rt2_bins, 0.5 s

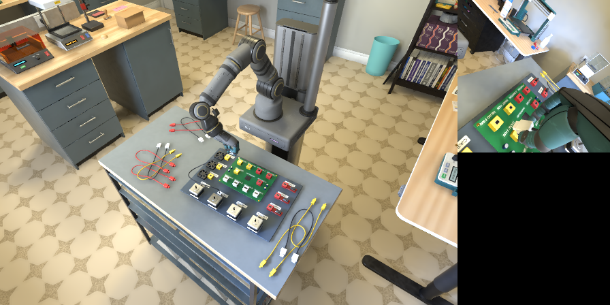R 446 75 964, -7 1 -100, -12 99 2, 6, tips 13 26 105, 13 52 106, 6 37 56. Base. Camera 1009 553 1758, -51 -45 -73, -62 78 -5

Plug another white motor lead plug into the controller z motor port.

0 157 136 133 138 54 121 255 128 129 128 128 128 128 128 128 127 128 128 128
